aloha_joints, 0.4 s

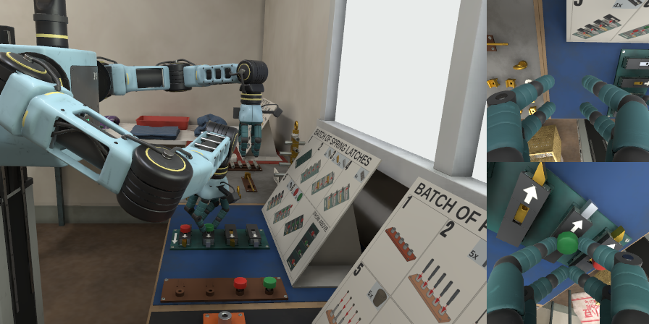R joints 61 25 -77 103 -105 87 37, 381 1 50, -14 19 -97, -80 -60 0, 18, tips 19 -17 130, 19 17 131, -19 6 127, -19 -6 127. L joints 93 45 -87 94 -88 95 -40, 506 197 189, 0 -1 -100, 0 -100 1, 30, tips 19 23 131, 19 -23 131, -19 -23 131, -19 23 131. Torso joints 664. Base. Camera 371 -888 419, 11 97 -24, 99 -10 4
[1.621, 0.781, -1.511, 1.639, -1.529, 1.655, -0.706, 0.27, 0.019, 0.023, 0.131, 0.019, -0.023, 0.131, -0.019, -0.023, 0.131, -0.019, 0.023, 0.131, 1.059, 0.436, -1.344, 1.800, -1.834, 1.518, 0.648, 0.16, 0.019, -0.017, 0.130, 0.019, 0.017, 0.131, -0.019, 0.006, 0.127, -0.019, -0.006, 0.127, 0.664, 0.000, 0.000, 0.000]

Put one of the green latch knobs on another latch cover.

[1.622, 0.780, -1.511, 1.638, -1.528, 1.656, -0.706, 0.27, 0.019, 0.024, 0.131, 0.019, -0.023, 0.131, -0.019, -0.024, 0.131, -0.019, 0.023, 0.131, 0.928, 0.470, -1.266, 1.954, -2.164, 1.507, 1.784, 0.03, 0.019, -0.004, 0.125, 0.019, -0.006, 0.121, -0.019, -0.003, 0.122, -0.019, 0.003, 0.122, 0.663, 0.000, 0.000, 0.000]
